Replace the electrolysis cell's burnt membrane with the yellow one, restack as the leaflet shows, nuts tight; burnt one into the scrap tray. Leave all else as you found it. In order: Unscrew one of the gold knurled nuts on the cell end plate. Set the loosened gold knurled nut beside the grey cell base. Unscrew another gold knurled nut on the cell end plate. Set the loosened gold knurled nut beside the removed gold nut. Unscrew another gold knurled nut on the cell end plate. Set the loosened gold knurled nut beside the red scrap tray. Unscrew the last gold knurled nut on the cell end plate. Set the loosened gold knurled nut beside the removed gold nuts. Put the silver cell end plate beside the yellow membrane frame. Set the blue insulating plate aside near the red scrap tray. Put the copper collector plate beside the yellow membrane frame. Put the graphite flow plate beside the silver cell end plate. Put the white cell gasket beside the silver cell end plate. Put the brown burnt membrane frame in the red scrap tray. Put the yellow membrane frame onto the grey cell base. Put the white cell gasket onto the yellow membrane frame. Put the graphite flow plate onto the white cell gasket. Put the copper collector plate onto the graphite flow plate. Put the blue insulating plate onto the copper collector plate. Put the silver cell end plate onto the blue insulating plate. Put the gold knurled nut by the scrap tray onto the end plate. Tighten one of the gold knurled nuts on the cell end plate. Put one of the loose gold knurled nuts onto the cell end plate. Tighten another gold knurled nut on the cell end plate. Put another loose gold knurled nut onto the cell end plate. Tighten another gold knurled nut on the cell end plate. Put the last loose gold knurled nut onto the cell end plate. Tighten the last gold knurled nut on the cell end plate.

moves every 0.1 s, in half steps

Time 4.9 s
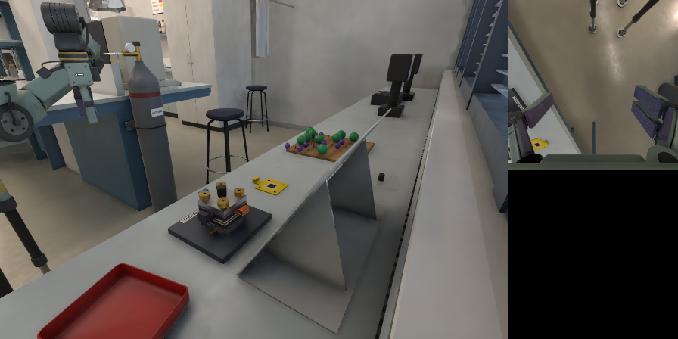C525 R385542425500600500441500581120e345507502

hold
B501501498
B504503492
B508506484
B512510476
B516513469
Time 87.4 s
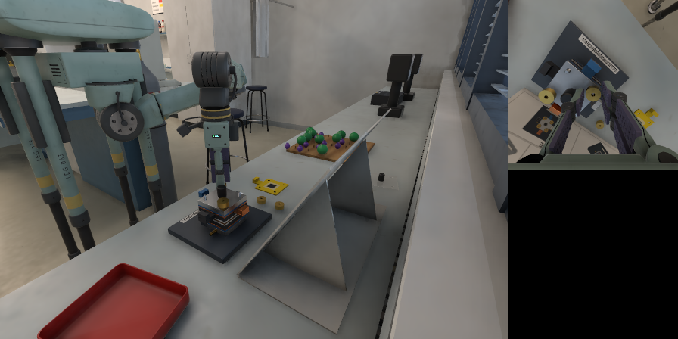C525 R482570383500600500500500600030e481524472

R500500500500618500500e500500498
R498502500500618500500e500500500
R500500500500616500500e500500500
R500500500500618500500
R500500500500600500491
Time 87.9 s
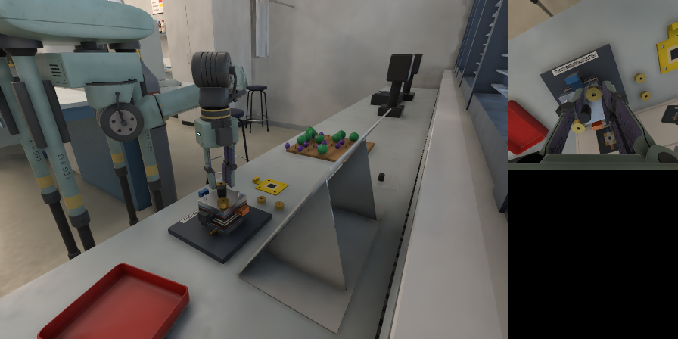C525 R481570383500600500589500546030e482526472

R500500500500518500500e500500500
R500500500500432500500
R500498500500390500500
R500500500500384500500
R500500500502380500500
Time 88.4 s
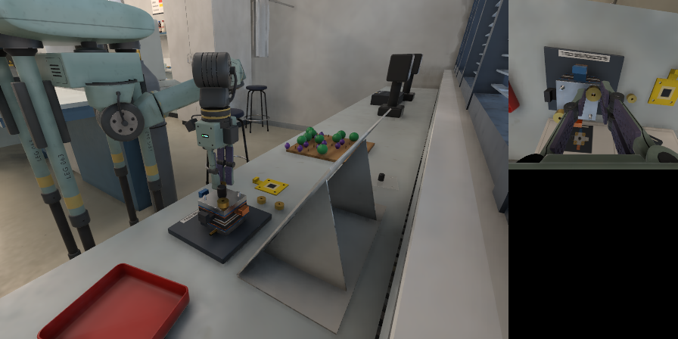C525 R482570383500600500539500592024e479520473

R500498500502384500500
R500498500500382500500e487470501
R500498500500384500500e491482502
R500498500500382500500e500500500
R500500500500384500500
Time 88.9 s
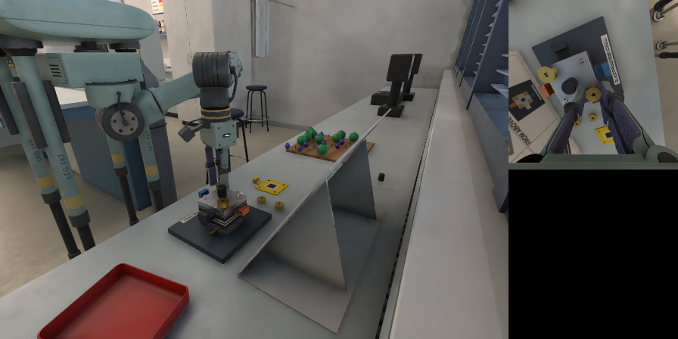C525 R482570383500600500434500575024e476513473

R500498500500382500500e498496500
R500498500500384500500e500502500
R500498500500382500500e502504500
R500498500500382500500e502504500
R500498500500384500500e498496501
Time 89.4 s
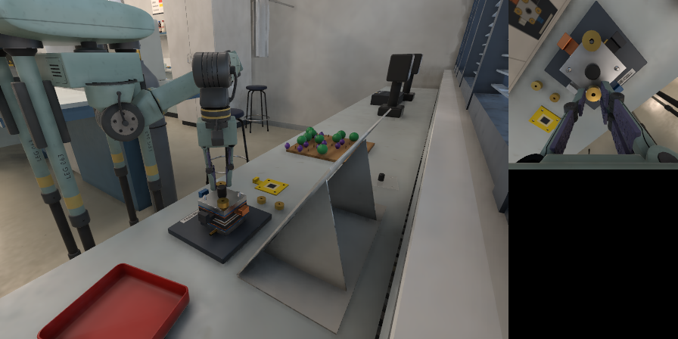C525 R482570383500600500403500475024e476512473

R500500500500390500500e502506500
R500500500500430500500e506514499
R500500500500476500500
hold
hold
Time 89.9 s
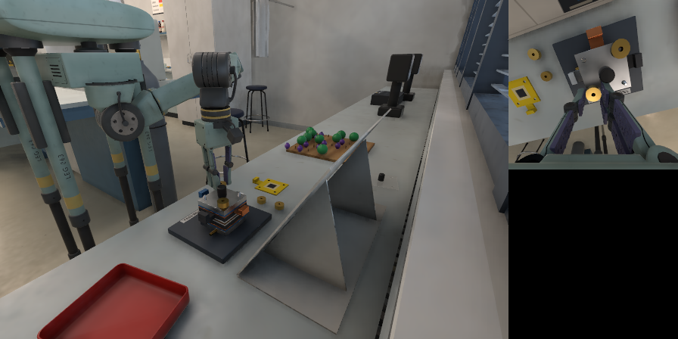C525 R482570383500600500422500438024e477514473

R500500500500550500510
R500500500500598500505
R500500500500618500500
R500500500500618500500
R500500500500616500500e507516496
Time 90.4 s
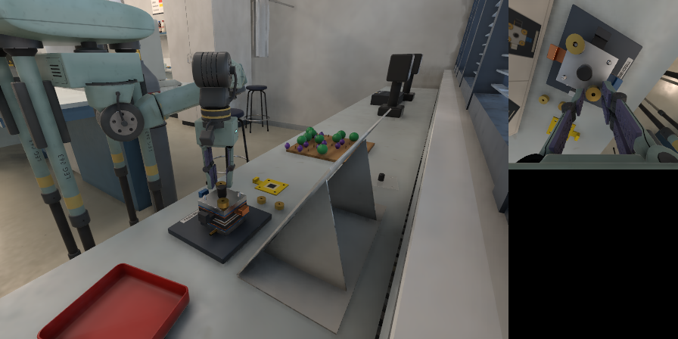C525 R482570383500600500403500525029e481524473

R500500500500616500500e503506497
R500500500500616500500e498494500
R500500498500616500500e502504499
R500500500500618500500e500498500
R498502500500616500500e502504500
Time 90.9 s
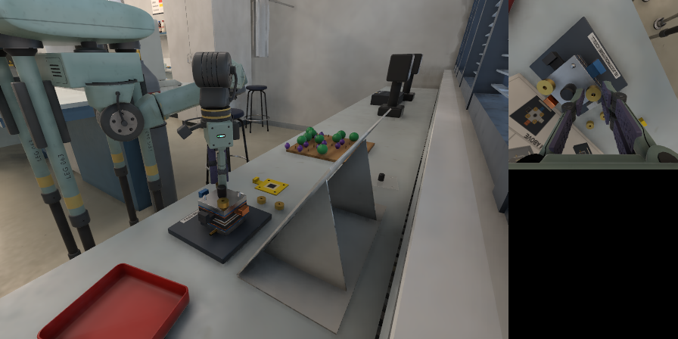C525 R482570383500600500478500598029e481524472

R500500500500616500500e498492501
R500500500500618500500e500500500
R500500500500616500500e498494501
R498500500500618500500
R500500500500618500500e512532494
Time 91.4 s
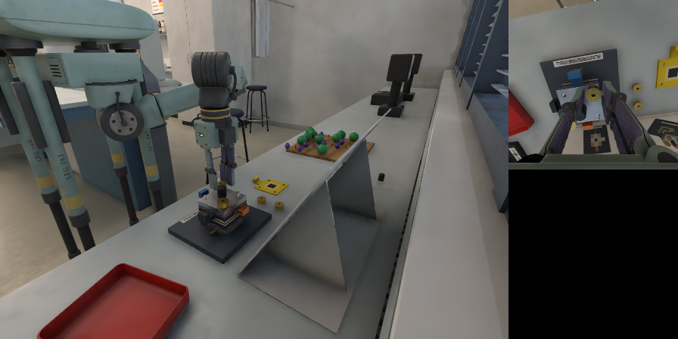C525 R481570383500600500577500563029e481525472

R500500500500602500492
R500500500500520500500
R500500500500430500500
R500500500500392500500
R500500500500382500500e482450508
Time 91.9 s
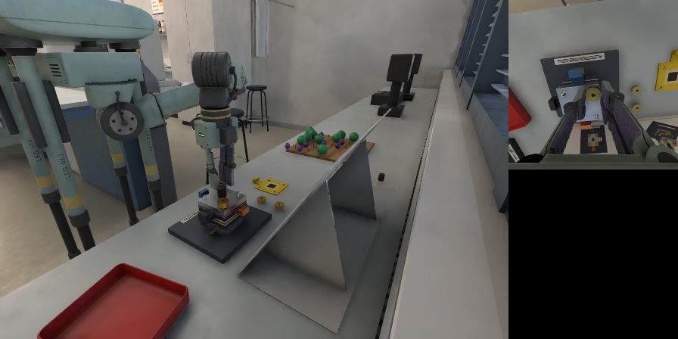C525 R481570383500600500557500582025e481524472

R500500500500382500496
R500500500502384500500
R500500500502384500500
R500500500500384500500e489478502
R500500500500384500500e498498501
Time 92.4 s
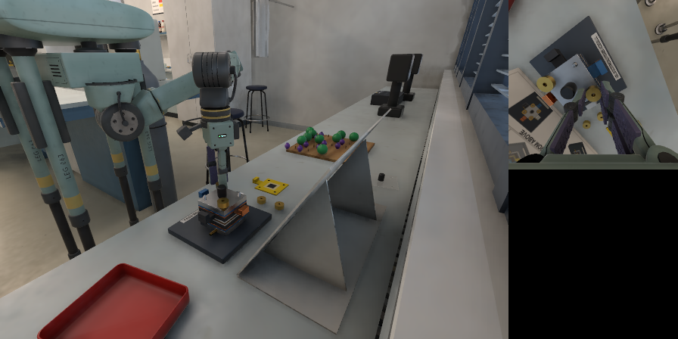C525 R482570383500600500452500588024e476513473

R500500500500386500500e500500500
R500500500500382500500e498494501
R500500500500384500500e498494501
R500500502500382500500e500502500
R500500502500382500500e498498501
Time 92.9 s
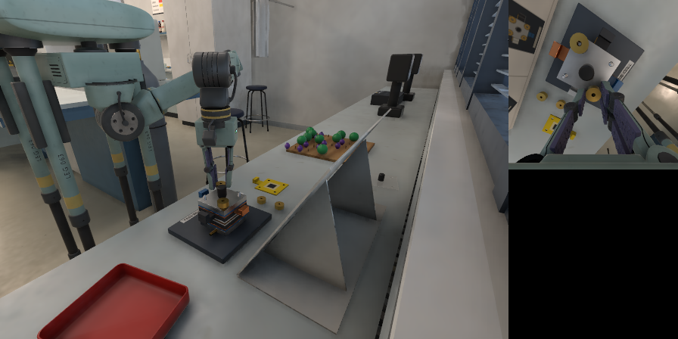C525 R482570383500600500400500497024e476512473

R500500502500384500500e500502500
R500500502500398500510e498498500
R500500500500480500505
R500500500500570500500
R500500498500610500500
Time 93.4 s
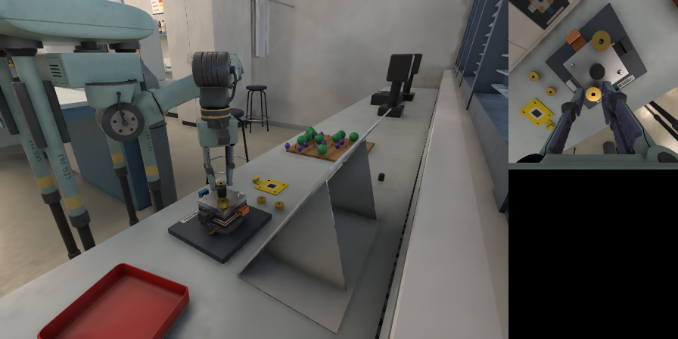C525 R482570383500600500402500480030e477515474

R500500498500616500500
R500500500500616500500
R500502500500618500500e507518496
R500502500500618500500e503506497
R500500500500616500500e500496500
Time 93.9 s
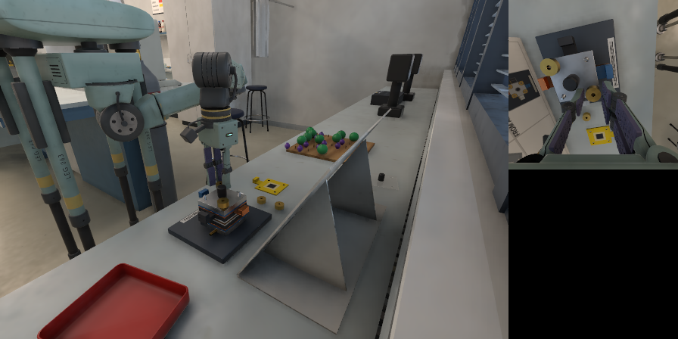C525 R482570383500600500439500579030e481524473

R500500500500616500500e502504499
R500500500500616500500e500498500
R498500500500616500500e500500498
R500500500500616500500e498494500
R500500500500616500500e502504499
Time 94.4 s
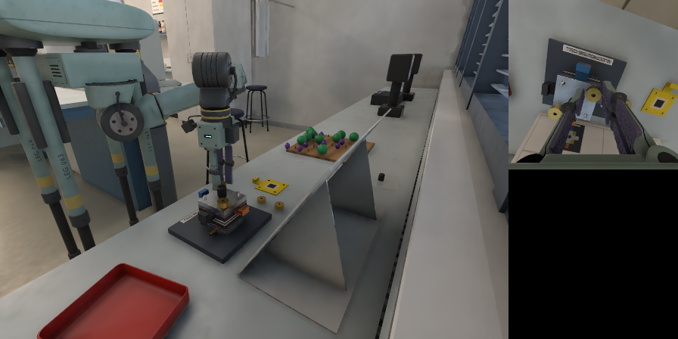C525 R482570383500600500543500590030e481524472

R500500500500618500500e500498502
R498500500498616500500e500504500
R500500500500602500492
R500500500500522500500
R500500500500430500500
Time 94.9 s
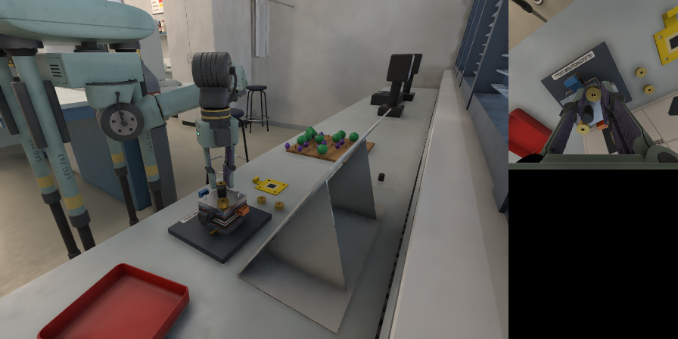C525 R482570383500600500587500549025e481526472

R500500500500390500500
R500500500500380500500e478442505
R500500500502382500496
R500500500502384500500e483458502
R500500500500384500500e492482500
